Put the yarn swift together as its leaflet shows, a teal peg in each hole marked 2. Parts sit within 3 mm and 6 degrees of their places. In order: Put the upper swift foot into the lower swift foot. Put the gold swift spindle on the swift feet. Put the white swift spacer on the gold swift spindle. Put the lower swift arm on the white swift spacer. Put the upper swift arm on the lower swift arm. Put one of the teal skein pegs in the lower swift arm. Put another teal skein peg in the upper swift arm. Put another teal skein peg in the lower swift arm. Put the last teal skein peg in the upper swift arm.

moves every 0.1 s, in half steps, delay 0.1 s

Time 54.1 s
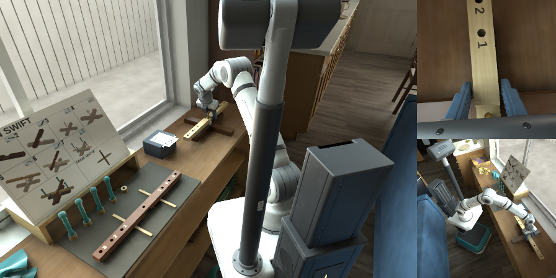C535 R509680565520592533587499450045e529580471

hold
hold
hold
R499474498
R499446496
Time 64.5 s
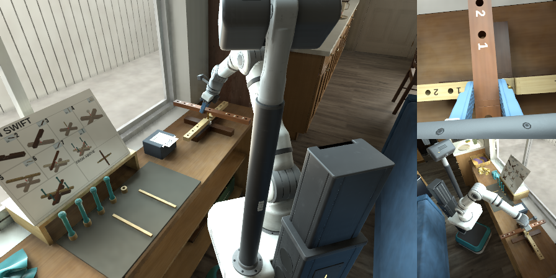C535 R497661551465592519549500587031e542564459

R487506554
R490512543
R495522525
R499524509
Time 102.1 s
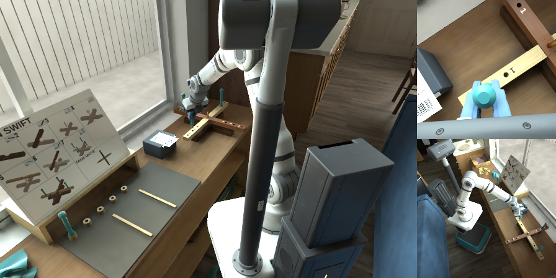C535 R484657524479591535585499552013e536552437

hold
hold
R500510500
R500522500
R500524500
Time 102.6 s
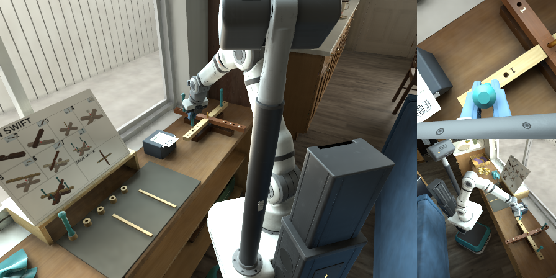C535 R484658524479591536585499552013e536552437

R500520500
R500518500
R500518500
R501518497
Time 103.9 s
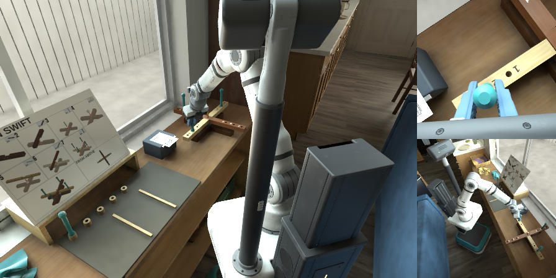C535 R484666524479591536585499552028e534554441

hold
hold
hold
R506478492
R511452480
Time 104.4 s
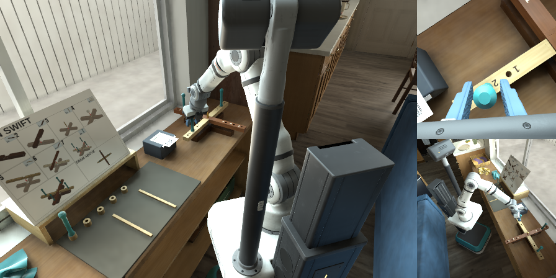C535 R484665525479591536585499552038e534554441

R509428462500496500500
R499424444500492500500
R473448420500486500500
R448480401498480501500
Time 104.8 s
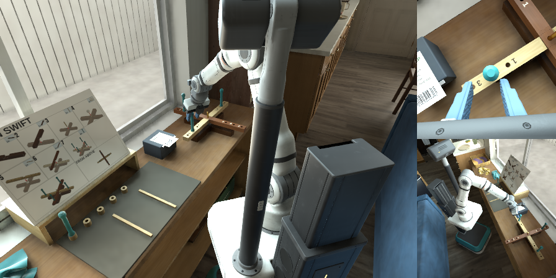C535 R485652517478591535584499555038e540548430

R436500394498474501500
R435502392500474500500
R435500390500474500500
R434500389498474501500
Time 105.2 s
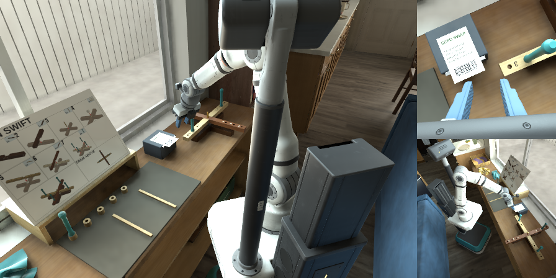C535 R473650495472591531574499568038e541545419

R435500390498472501500
R435500390498472501500
R434500389500472500500
R435502390501474502500
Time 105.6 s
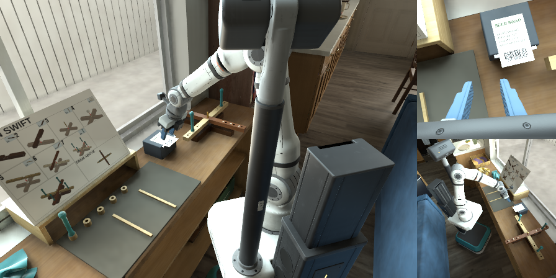C535 R459650472467591525559499581038e541544412

R435502390499474503500
R435500390498474501500
R434500389498472501500
R434502389498472501500
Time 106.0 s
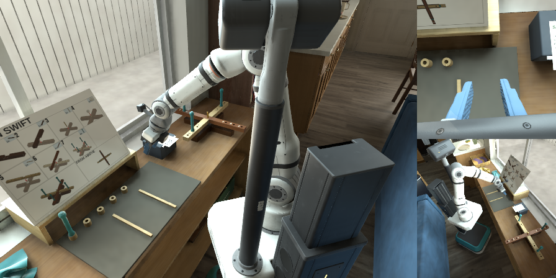C535 R446650449463591519543499590038e538544407

R434502389498474501500
R434502389498474501500
R433508391498474501500
R431516394498474501500
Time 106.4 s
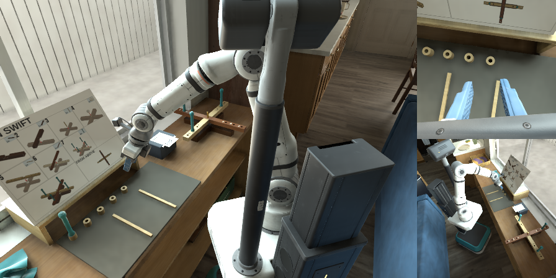C535 R432650425460591511524499597038e532545404

R428528397498474501500
R427536399499476503500
R426542404501478502500
R429544407500478500500
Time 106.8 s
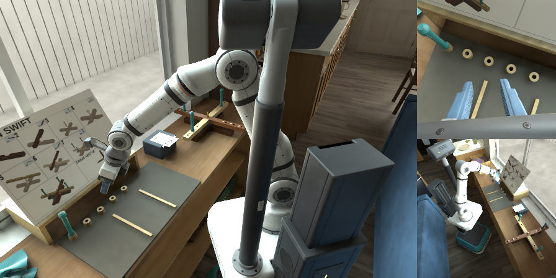C535 R417655403459591503507500600038e519550399

R437542419498480501500
R449534436498484501500
R467520460
R484510482501496502500
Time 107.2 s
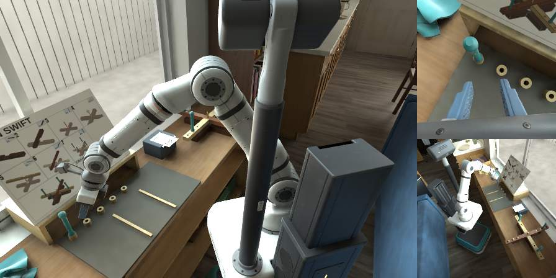C535 R404663386459591497493500600038e505558394

hold
hold
hold
hold
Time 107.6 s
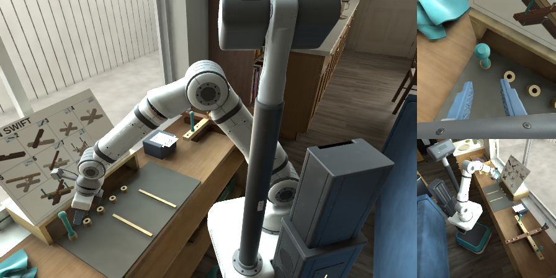C535 R402665384458591497491499600038e503559393

hold
R485514498
R467528496
R456538495
R455538495
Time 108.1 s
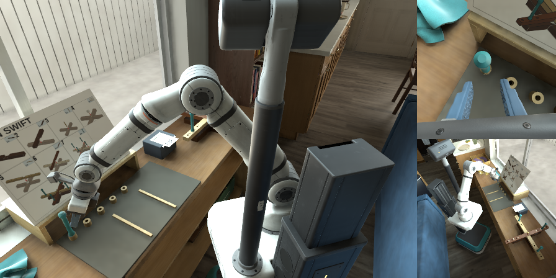C535 R397669383458591497491499600038e500561392

R459534496498500501500
R467526496
R483512499
hold
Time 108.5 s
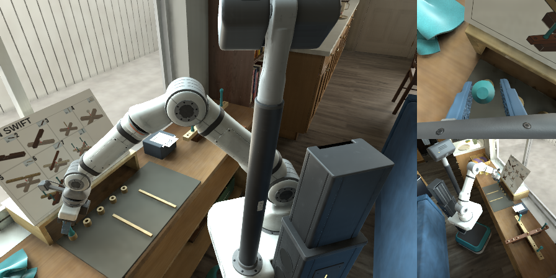C535 R390675383458591496491500600038e491569392

R500500500
hold
R500500500500500500462
R500500500
hold
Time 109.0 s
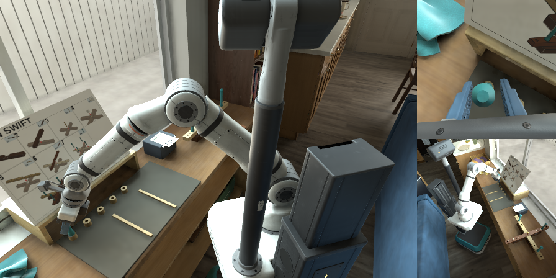C535 R389675383458591496491500600038e490569392

hold
hold
hold
hold
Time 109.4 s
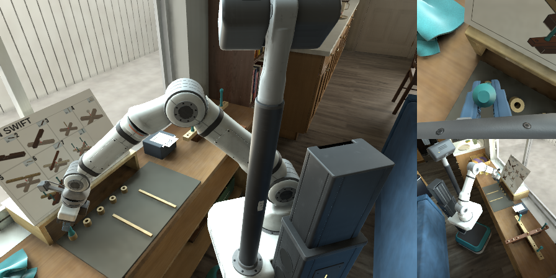C535 R389675383458591496491500600013e490569392

hold
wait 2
R500476500
R503452503
R519438521500506500500
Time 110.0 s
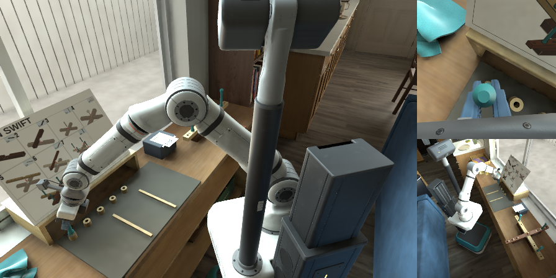C535 R389672383458591496491500600013e491569392

R538436543500512500500
R557440564500516500500
R572448578500520500500
R579460585499524498500
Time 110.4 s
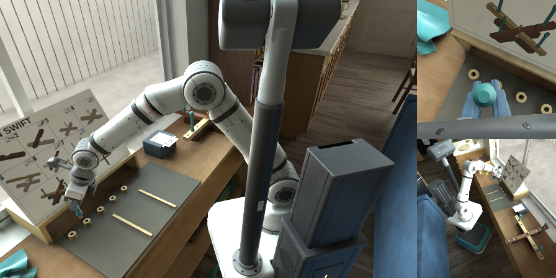C535 R399659393458591500500500600013e502560395

R579466586501524497500
R582474590502524499500
R583480592502526499500
R585488593500526500500
